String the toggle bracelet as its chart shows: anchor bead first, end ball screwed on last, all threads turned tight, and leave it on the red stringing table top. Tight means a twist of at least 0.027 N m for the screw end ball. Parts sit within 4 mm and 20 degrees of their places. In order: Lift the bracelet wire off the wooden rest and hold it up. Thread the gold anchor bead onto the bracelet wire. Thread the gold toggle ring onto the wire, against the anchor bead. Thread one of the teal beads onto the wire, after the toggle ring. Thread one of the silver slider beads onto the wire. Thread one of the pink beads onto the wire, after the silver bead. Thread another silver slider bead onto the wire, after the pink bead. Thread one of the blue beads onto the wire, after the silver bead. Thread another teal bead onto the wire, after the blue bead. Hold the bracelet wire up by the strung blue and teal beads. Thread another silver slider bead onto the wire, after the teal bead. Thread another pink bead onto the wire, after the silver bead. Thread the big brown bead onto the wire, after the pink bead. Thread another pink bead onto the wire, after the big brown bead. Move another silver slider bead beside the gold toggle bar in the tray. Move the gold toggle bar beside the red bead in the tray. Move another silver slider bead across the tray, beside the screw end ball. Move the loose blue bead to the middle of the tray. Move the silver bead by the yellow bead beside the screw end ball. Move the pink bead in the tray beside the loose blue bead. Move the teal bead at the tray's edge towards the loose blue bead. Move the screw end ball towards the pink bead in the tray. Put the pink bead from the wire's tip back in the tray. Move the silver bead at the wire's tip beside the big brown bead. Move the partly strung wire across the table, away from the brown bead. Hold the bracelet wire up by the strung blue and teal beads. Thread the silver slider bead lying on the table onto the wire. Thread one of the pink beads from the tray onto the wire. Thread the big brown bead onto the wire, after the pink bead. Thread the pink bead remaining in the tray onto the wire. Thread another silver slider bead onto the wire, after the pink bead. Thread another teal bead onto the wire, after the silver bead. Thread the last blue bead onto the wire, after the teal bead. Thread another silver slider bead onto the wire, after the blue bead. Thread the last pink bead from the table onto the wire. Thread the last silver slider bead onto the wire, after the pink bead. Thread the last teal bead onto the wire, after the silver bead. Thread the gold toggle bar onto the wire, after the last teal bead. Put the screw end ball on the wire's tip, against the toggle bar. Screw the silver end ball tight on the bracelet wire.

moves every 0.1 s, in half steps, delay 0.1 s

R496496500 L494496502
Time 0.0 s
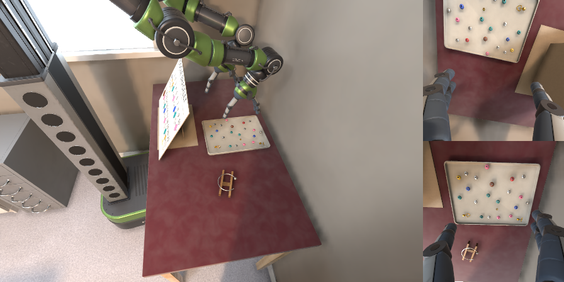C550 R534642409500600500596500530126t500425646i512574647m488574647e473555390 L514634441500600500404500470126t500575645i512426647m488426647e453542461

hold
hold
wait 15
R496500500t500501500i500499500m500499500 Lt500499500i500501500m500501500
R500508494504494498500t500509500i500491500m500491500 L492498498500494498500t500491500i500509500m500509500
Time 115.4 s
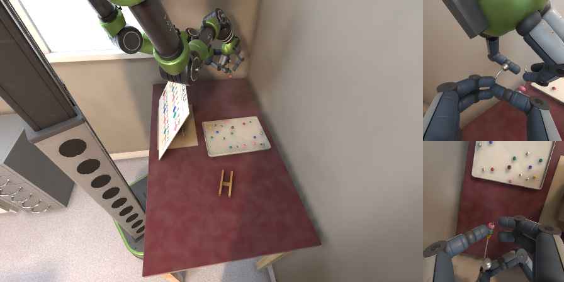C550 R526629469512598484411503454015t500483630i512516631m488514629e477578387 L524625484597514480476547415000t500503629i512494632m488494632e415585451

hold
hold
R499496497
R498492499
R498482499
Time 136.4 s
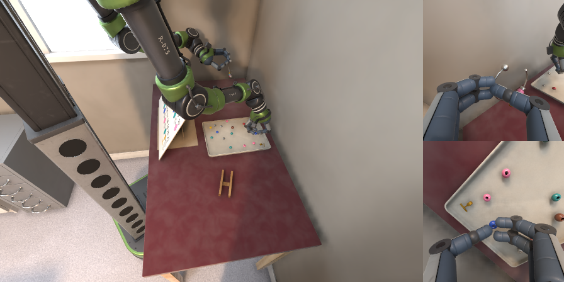C550 R557675409503600499410503543002t500490629i512511631m488506629e482587361 L524625484597514480476547415000t500503629i512494632m488494632e415585451

Lt500494496
R496490505498496499500
R492474516496488499500 Lt500495497
R479456539494480498500 Lt500496498i500504497m500505497
R463440563492474499500
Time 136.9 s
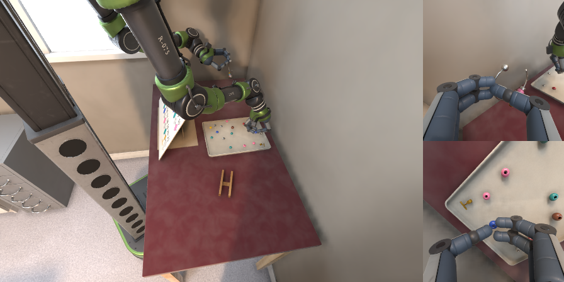C550 R556673410503600498409504540002t500490629i512511631m488506629e481587361 L524625484597514480476547415000t500503629i512494632m488494632e415585451

R450430582492470499500
R442422592492470499500
R437418589493470502500 Lt500495497i500505496
R434414584493470502500
R434410580493470502500
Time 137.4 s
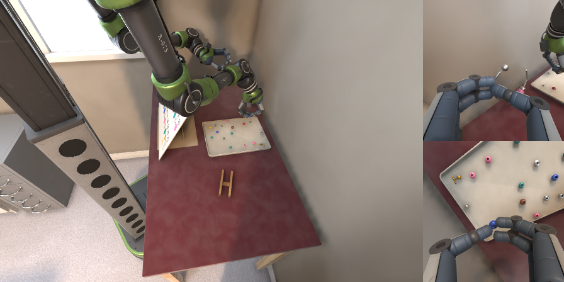C550 R547660425505600493403506522002t500490629i512511631m488506629e478587364 L524625484597514480476547415000t500503629i512494632m488494632e415585451

R435404576493470502500 Lt500496498i500505497
R437402577491470501500
R441400578491470501500
R446402582491470501500
R449404585493470502500
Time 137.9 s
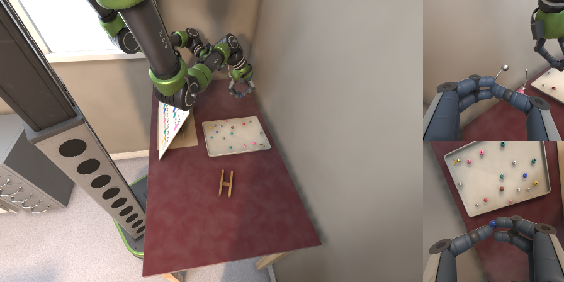C550 R535642441506599489400506502002t500490629i512511631m488506629e476586369 L524625484597514480476547415000t500503629i512494632m488494632e415585451

R455408592493468502500
R458414600493468502500 Lt500495496i500506496m500506496
R464422606493466502500
R469432610491464501500
R476450593493464502500 Lt500496498i500504497m500504497
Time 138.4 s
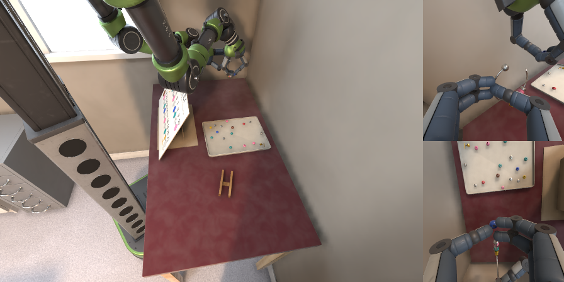C550 R527625459508599485402505481002t500490629i512511631m488506629e476581381 L524625484597514480476547415000t500503629i512494632m488494632e415585451

R485470567493470502500
R492486538496478500500
R496494516
hold
Lt500495497i500506497m500506497
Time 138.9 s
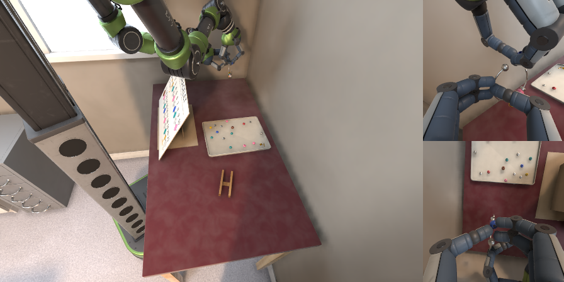C550 R525621470510598482406504465001t500490629i512511631m488506629e477575391 L524625484597514480476547415000t500503629i512494632m488493632e415585451

Ri500495498
hold
hold
Lt500496498i500504497m500504497
hold
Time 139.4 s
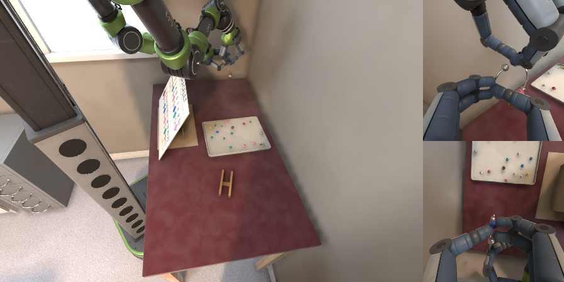C550 R525621470511598483407504464001t500490629i512511631m488506629e477575391 L524625484597514480476547415000t500503629i512494632m488494632e415585451

R500500496
hold
hold
R500498496
hold
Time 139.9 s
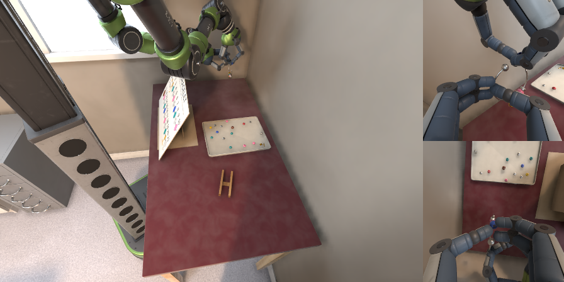C550 R525621470511598483407504464001t500490629i512511632m488506629e477576391 L524625484597514480476547415000t500503629i512494632m488494632e415585451

hold
hold
hold
hold
R499500497t500501500i500495496 Lt500495497i500505496m500506496
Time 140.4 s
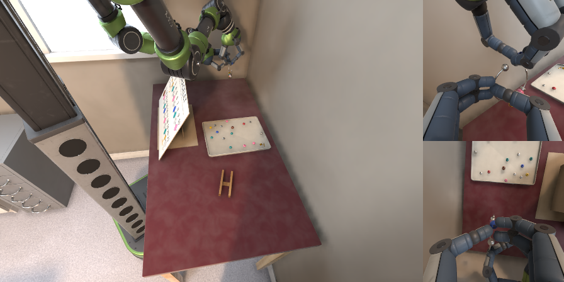C550 R525621470511598483407504464001t500490629i512511632m488506629e477576391 L524625484597514480476547415000t500503629i512494632m488494632e415585451

R501510496
R502522494
R503530493 Lt500496498i500505497m500505497
R503530493
R502524494
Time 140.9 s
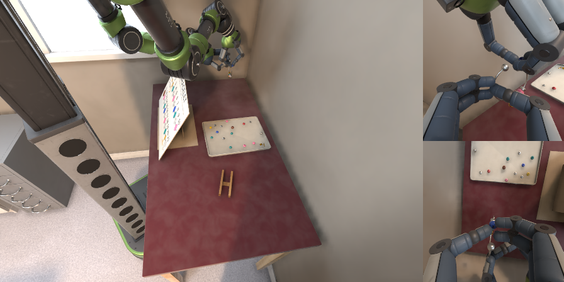C550 R525624470510598483407504464002t500489630i512511631m488506629e477576391 L524625484597514480476547415000t500503629i512494632m488494632e415585451

R502516494
R500512494
R500508496
R500508496 Lt500495496i500506496m500506496
R501508496
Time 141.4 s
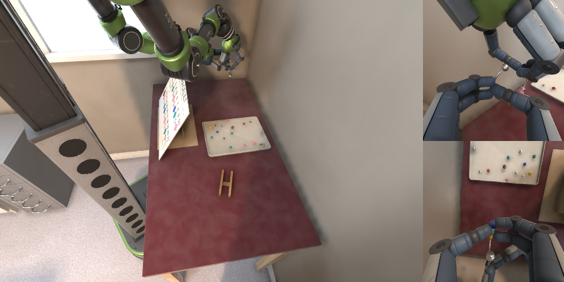C550 R526627469510598483407504464002t500489630i512511631m488506629e477576390 L524625484597514480476547415000t500503629i512494632m488494632e415585451

R501508496
R501508496 Lt500496498i500504497m500505497
R500508496
R500508496
R500506496
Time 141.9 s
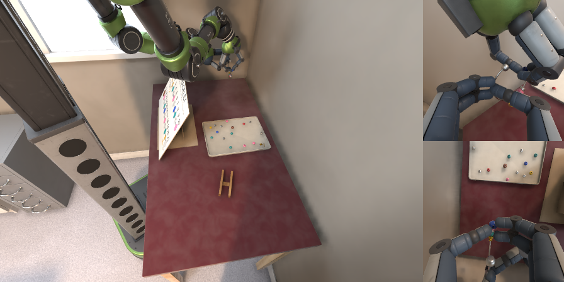C550 R526629469511598483407504464002t500489630i512511631m488506629e477576390 L524625484597514480476547415000t500503629i512494632m488494632e415585451

hold
Rt500503498i500496498
hold
hold
hold
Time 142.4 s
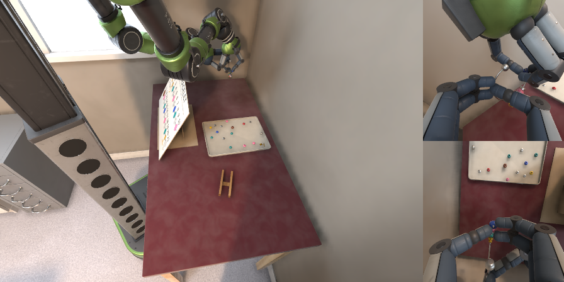C550 R526630469511598483407504464002t500490629i512511631m488506629e477577389 L524625484597514480476547415000t500503629i512494632m488494632e415585451

Lt500495498i500505497
hold
Lt500494496i500506496m500506496
Rt500502499i500496498
Rt500501500i500498499
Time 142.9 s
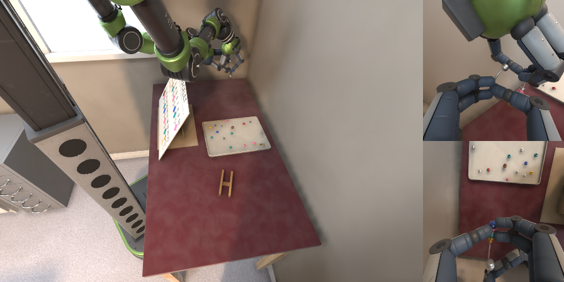C550 R526630469511598483407504464002t500490629i512511631m488506629e477577389 L524625484597514480476547415000t500503629i512494632m488493632e415585451

Rt500499500i500501500 Lt500497498i500505497m500505497
Rt500498500i500502500m500502500
Rt500497500i500503500m500504500
Rt500495500i500504500m500505500
Rt500494500i500505500m500509501 Lt500495498
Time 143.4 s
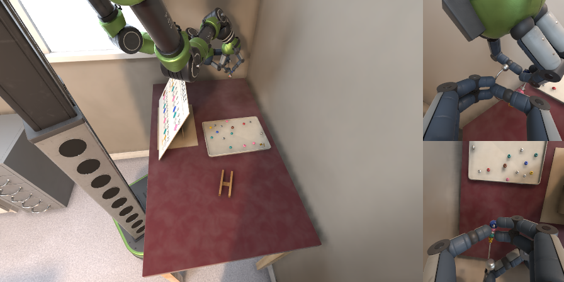C550 R526630469511598483407504464007t500487629i512513631m488509629e477577389 L524625484597514480476547415000t500503629i512494632m488494632e415585451

Rt500495500
Rm500506501
Lt500494496i500506496m500507496
hold
R499496497
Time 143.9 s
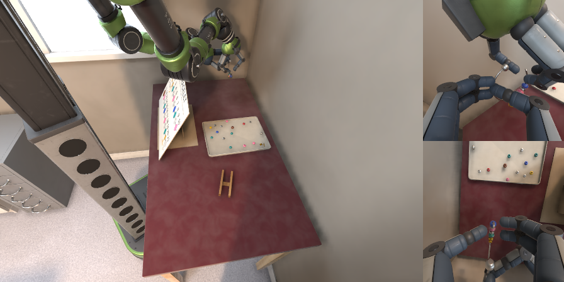C550 R526630469511598483407504464019t500482629i512518631m488517630e477577389 L524625484597514480476547415000t500503629i512494632m488493632e415585451

R499492497 Lt500497498i500505497m500505497
R498484499
R496476499i500499499
R501470481504498506500
R507468453508496512500
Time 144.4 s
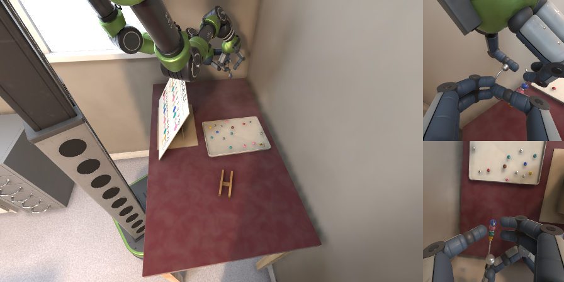C550 R526628469510598483407504464019t500482629i512517631m488517631e477576390 L524625484597514480476547415000t500503629i512494632m488494632e415585451

R514484418513496516500
R515504390513496516500
R513530375510496512500
R510548371509494510500
R504562375508494507500
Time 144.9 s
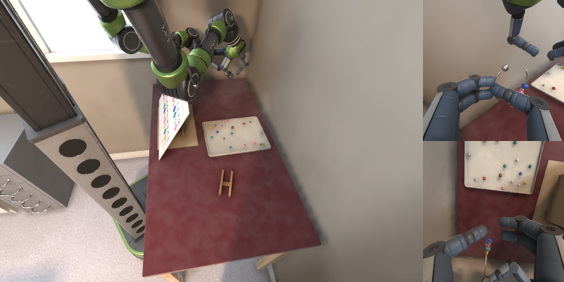C550 R528627453502599490408498462018t500482629i512517630m488517631e476583375 L524625484597514480476547415000t500503629i512494632m488494632e415585451

R502572381507494505500
R499578384505494504500
R497584388505494504500
R495586389
R492588390504494501500
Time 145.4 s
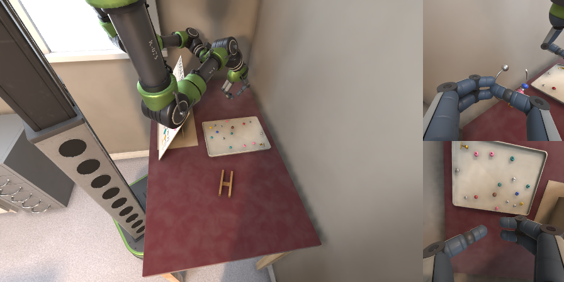C550 R528642431499600494409496458018t500482629i512517630m488517631e469590354 L524625484597514480476547415000t500503629i512494632m488494632e415585451

R491590392504494501500
R489590393504494500500
R489590393504494500500
R487592393504492500500
R486592394504490500500
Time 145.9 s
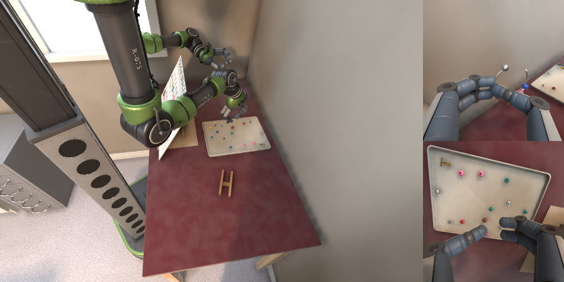C550 R527659411498600497411497454018t500482629i512517630m488517631e460591339 L524625484597514480476547415000t500503629i512494632m488494632e415585451

R488590395505490498500
R489580410505488498500
R490564430504488495500
R493542455
R496522477
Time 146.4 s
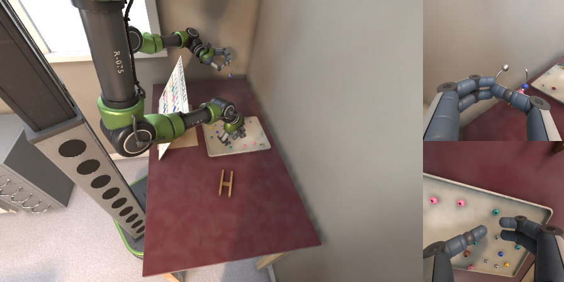C550 R525674394499600500415499448018t500482629i512517630m488517631e450589331 L524625484597514480476547415000t500503629i512494632m488494632e415585451

R498510489
hold
hold
hold
hold
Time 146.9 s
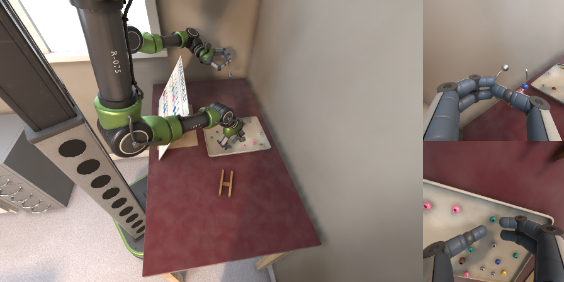C550 R525676392500600500415500447018t500482629i512517630m488517631e448589330 L524625484597514480476547415000t500503629i512494632m488494632e415585451

hold
hold
R497498501
hold
hold
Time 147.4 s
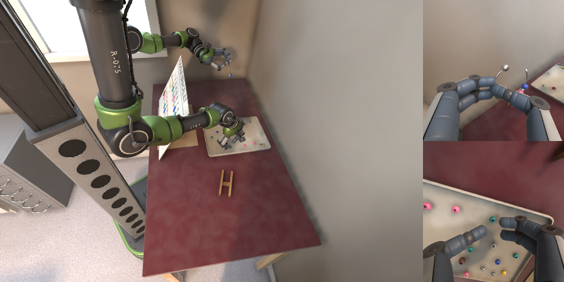C550 R525676392500600500415500447018t500482629i512517630m488517631e448589330 L524625484597514480476547415000t500503629i512494632m488494632e415585451

hold
hold
R499510502503500497500
R499520502504500495500
R499528502
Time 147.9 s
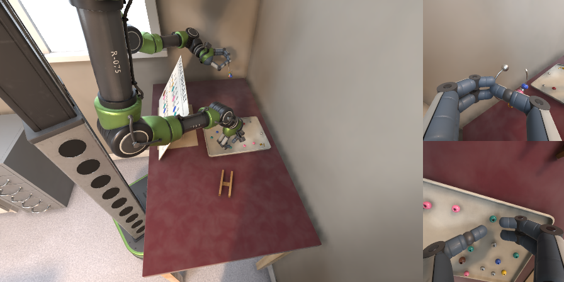C550 R525677392500600501415501447018t500482629i512517630m488517631e448589330 L524625484597514480476547415000t500503629i512494632m488494632e415585451

R499530502
R500524500501500496500
R498520499
hold
hold
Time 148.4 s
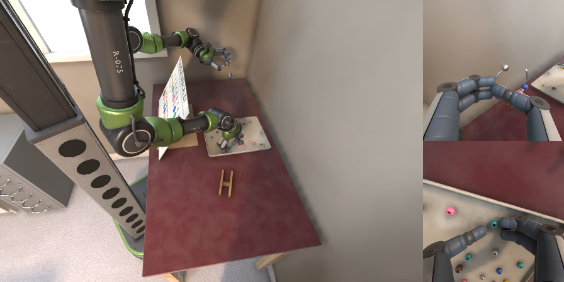C550 R525682393503600502415503447018t500482629i512517630m488517631e450589331 L524625484597514480476547415000t500503629i512494632m488494632e415585451

hold
Rt500504500i500496500m500496500
Rm500495500
Ri500496500
Rt500504500i500496500m500495500
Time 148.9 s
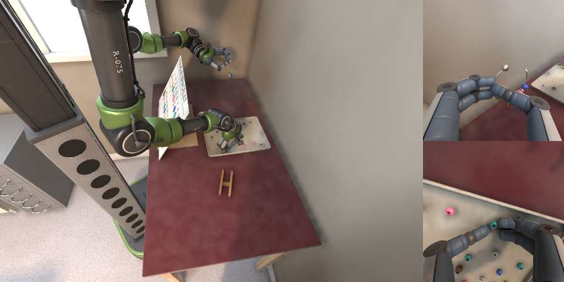C550 R525682393503600502415504447012t500485629i512514630m488514630e450589331 L524625484597514480476547415000t500503629i512494632m488494632e415585451

Rt500504501i500496501m500495501
Rt500504501i500496501
Rt500499501i500501500m500495500
Rt500498500m500495499
Rt500502499i500498499m500499499
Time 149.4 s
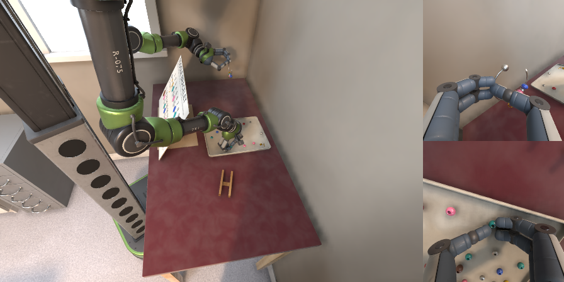C550 R525682393503600502415504447005t500488629i512512631m488508631e450589331 L524625484597514480476547415000t500503629i512494632m488494632e415585451

Rt500504499i500496499m500499499
Rt500504499
Rm500500499
Ri500496499
R497496497
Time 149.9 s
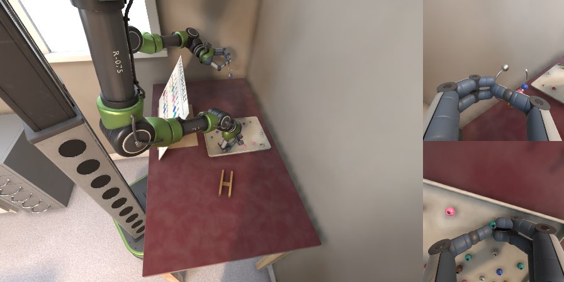C550 R525682393503600502415504447002t500489629i512511631m488506629e450589331 L524625484597514480476547415000t500503629i512494632m488494632e415585451

R499490497
R499480497
R498472499
R498464499
R498462499t500501500i500498499m500500501
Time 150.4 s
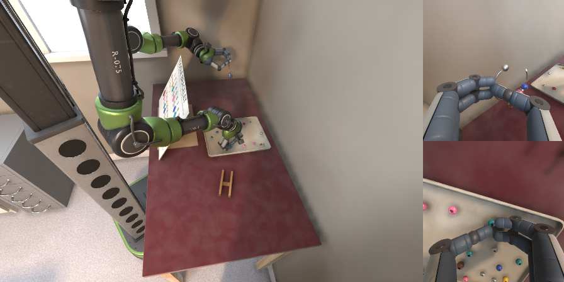C550 R525679393503600502415503447001t500490629i512510631m488506629e449589330 L524625484597514480476547415000t500503629i512494632m488494632e415585451

R498468499
hold
hold
hold
hold
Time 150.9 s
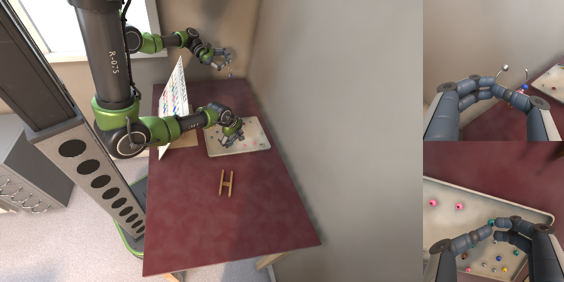C550 R525675393503600502415504447001t500490629i512510631m488506630e447588329 L524625484597514480476547415000t500503629i512494632m488494632e415585451

hold
R499514497
R499526497
R501536498
R500534500
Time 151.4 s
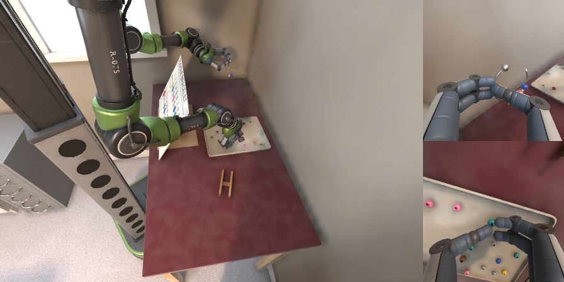C550 R524677392503600502415503447001t500490629i512510631m488506630e448589329 L524625484597514480476547415000t500503629i512494632m488494632e415585451

R500528500
R498520499
R498512499i500499500
Rt500499500i500501500m500501500
Rt500497500i500503500m500503500
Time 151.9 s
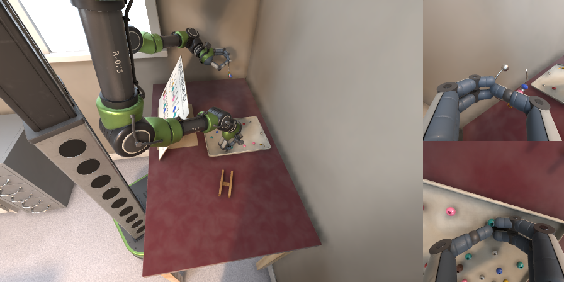C550 R525682393503600502415504447001t500490629i512510631m488506630e449589331 L524625484597514480476547415000t500503629i512494632m488494632e415585451

Rt500496500i500504500m500504500
Rt500495500i500505500m500505500
Rt500493500i500506500m500508500
Rt500493501i500506501
Rt500494501
